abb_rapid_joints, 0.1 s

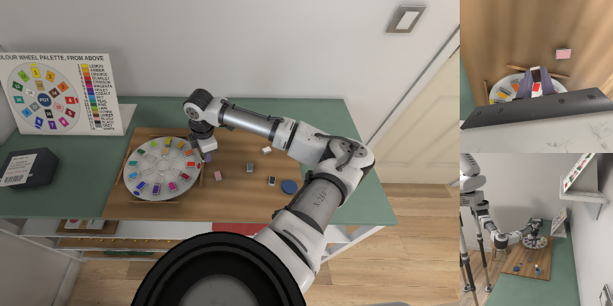R joints 56 79 -94 114 78 -91 131, 689 17 69, 1 0 -100, -95 -30 -1, 18. Torso joints 686. Base. Head -7 53. Camera 243 -9 669, 60 -7 -80, -12 -99 0
MoveAbsJ [55.7,78.6,-93.8,113.5,77.6,-90.7,130.8], vmax, fine, tool0;
g_MoveTo 17.8;
Set_torso [686.1];
Set_base [0.0,0.0,0.0];
Set_head [-6.9,53.1];

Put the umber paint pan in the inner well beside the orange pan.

MoveAbsJ [48.9,79.8,-92.2,110.4,79.5,-91.3,132.4], vmax, fine, tool0;
g_MoveTo 0.0;
